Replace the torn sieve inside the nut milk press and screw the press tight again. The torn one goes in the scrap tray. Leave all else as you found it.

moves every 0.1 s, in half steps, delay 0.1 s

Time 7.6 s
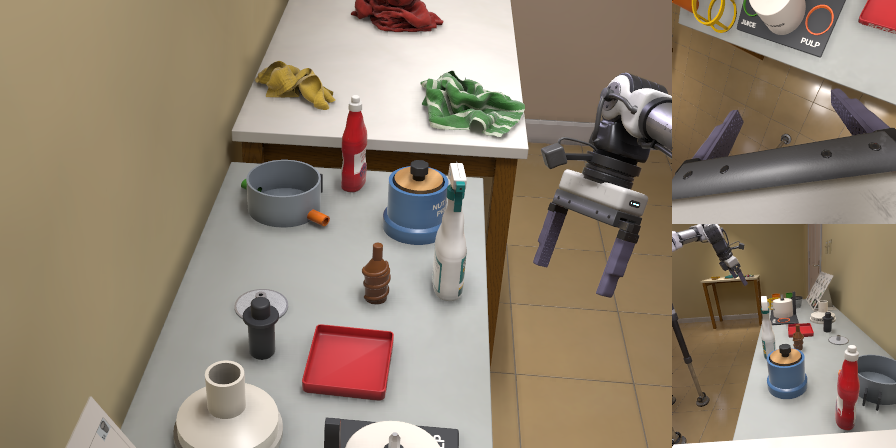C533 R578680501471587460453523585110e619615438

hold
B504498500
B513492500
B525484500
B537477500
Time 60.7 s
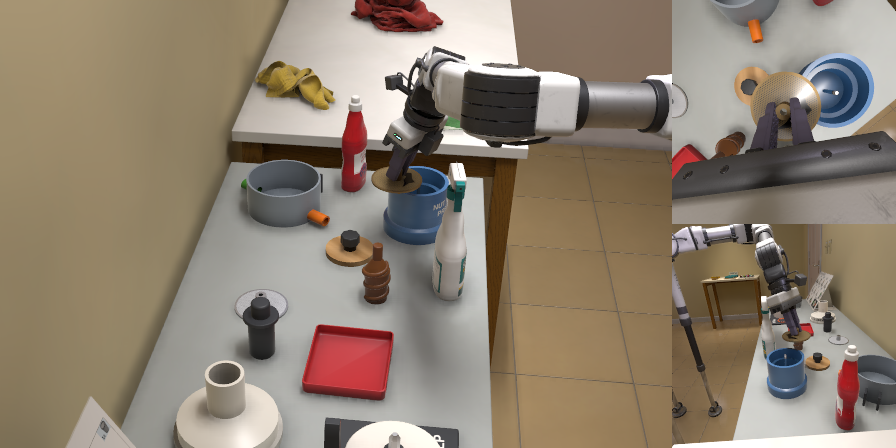C533 R526710616473594522562500578016e553628520

R437502406500478500500
R444502403499474502500
R452500398499472502500e526488439
R460500395500472500500e529484441
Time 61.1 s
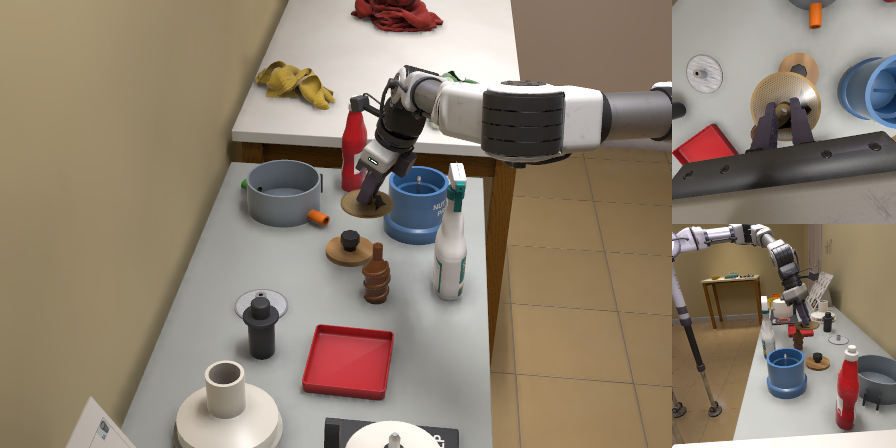C533 R513710596469594517547500588016e557627506

R469500393500472500500
R477502390498470499500
R486500388498470499500
R495502388500472500500
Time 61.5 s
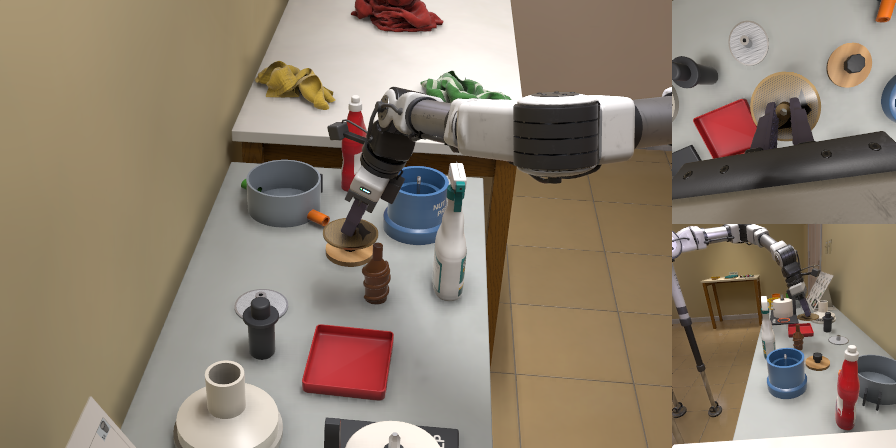C533 R507710572467594509527500596016e564624492

R503504390500474500500
R506506389500476500500
R507516392500478500500
R506532398500480500500
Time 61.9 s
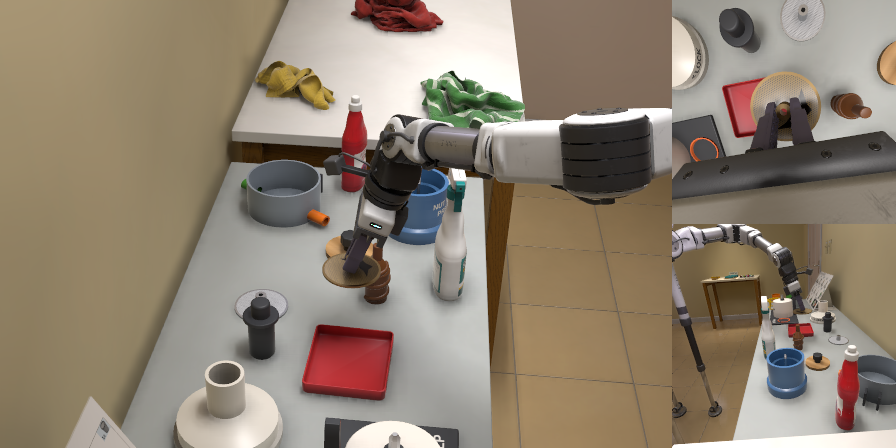C533 R508711548465594503509500600016e575623479

R508556421498482499500
R505574449498486499500
R503586477500492500500
R501586494499496502500
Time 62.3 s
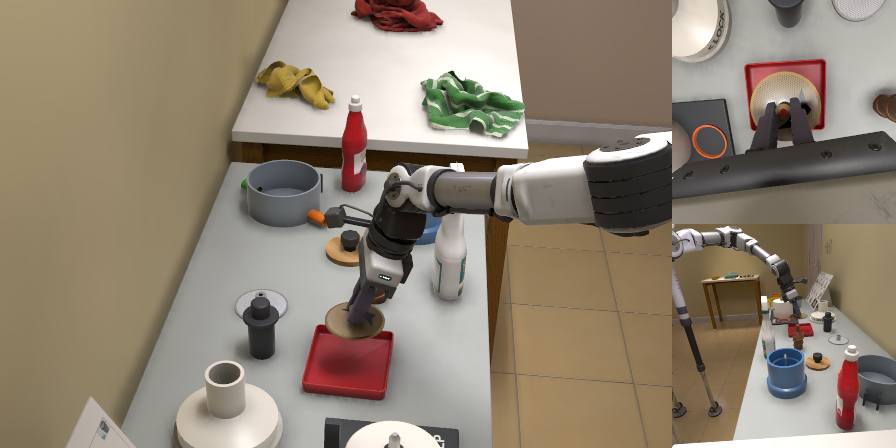C533 R509724533466594498496500600016e581628471

R500566500
R500540500
R500516500
hold
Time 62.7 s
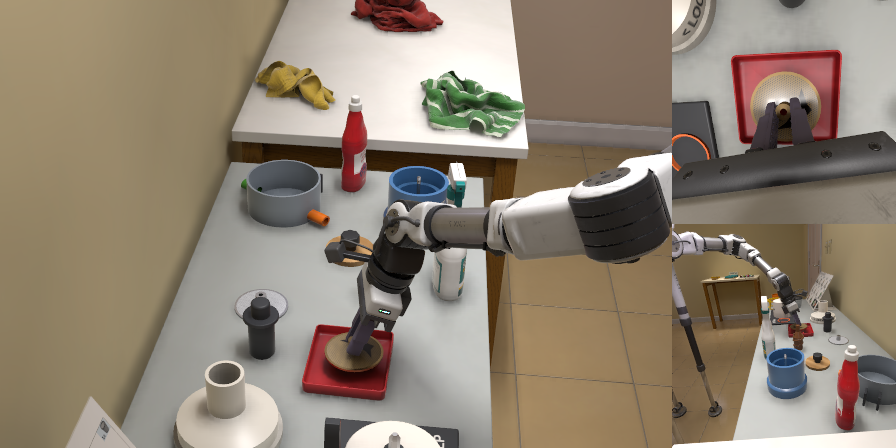C533 R509737533465594498495501600016e580638472

hold
R500500500
R498502499
R495506497
R493508496
R492508498e496498503
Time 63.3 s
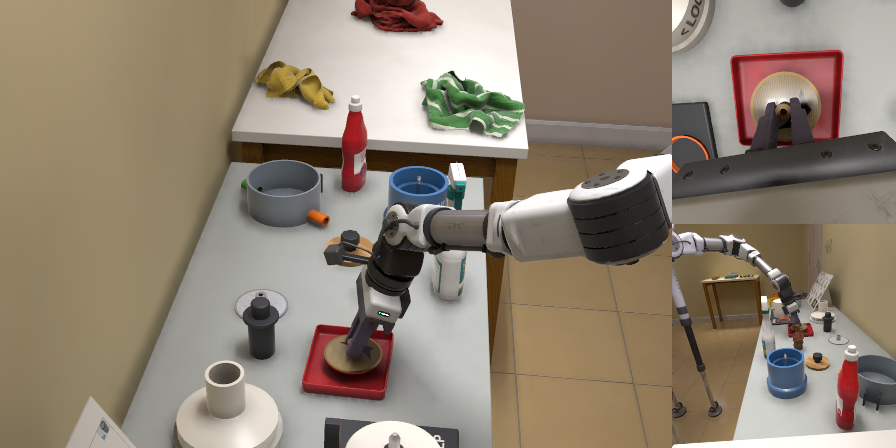C533 R508738532465594498496501600016e579639473

R492506498
R495506497
R496508498
R498510499
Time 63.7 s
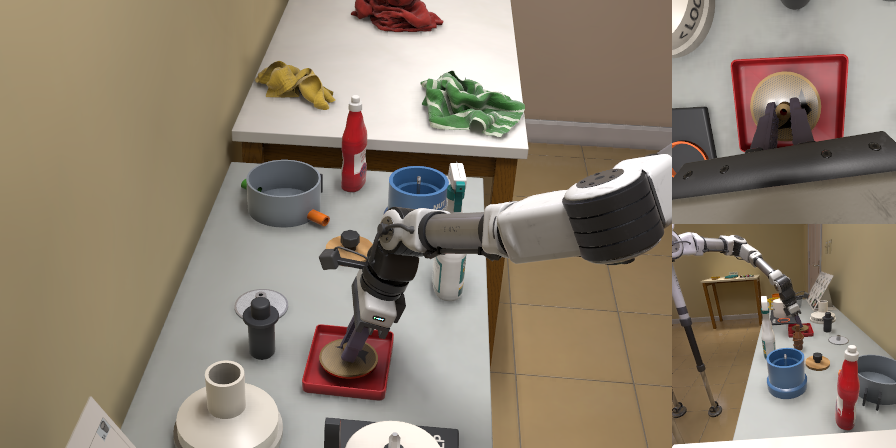C533 R507739532465594498496501600016e578639473

R500510500
R500510500
R500510500
R501510498
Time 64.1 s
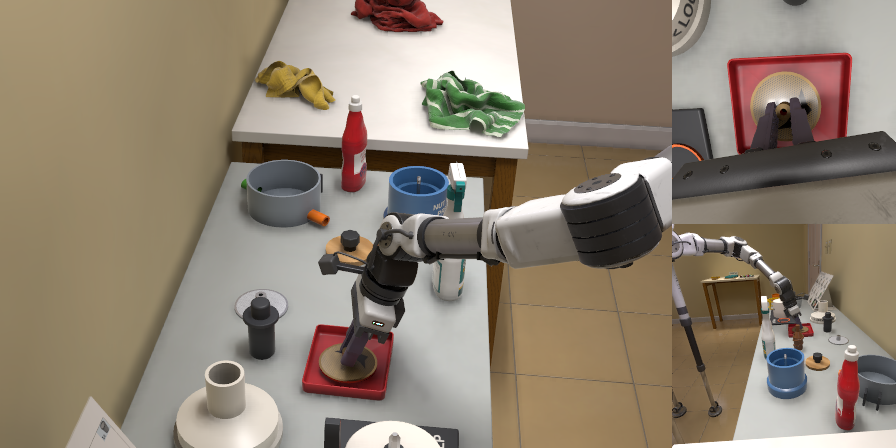C533 R506741532465594498496501600016e578641474

R501510498
R500510500
R500500500
hold
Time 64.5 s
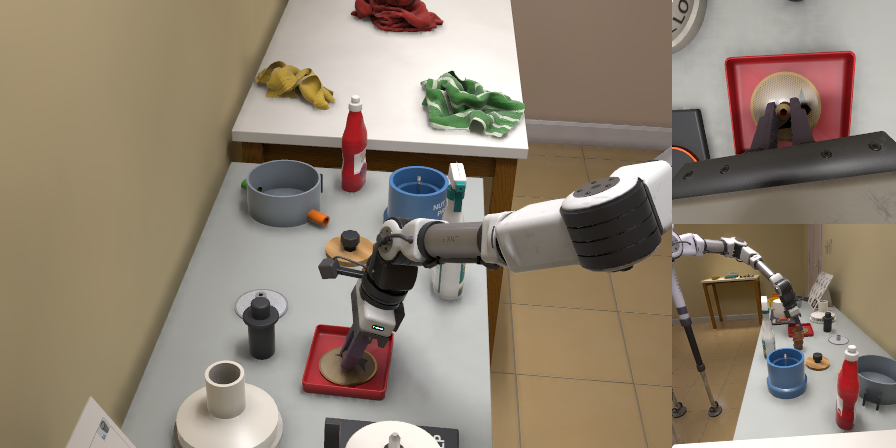C533 R506743532465594498496500600016e578642474

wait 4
R500500500500500500523
hold
hold
hold
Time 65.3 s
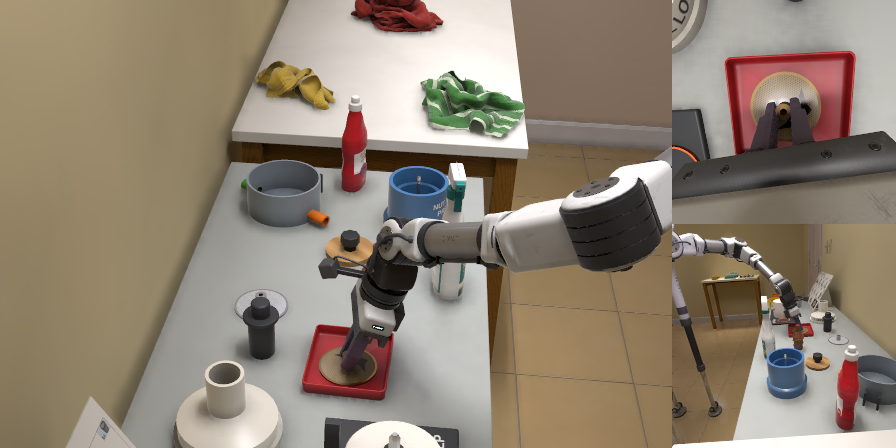C533 R506743532465594498496501600016e578642474

hold
hold
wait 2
R500498500
R500486500
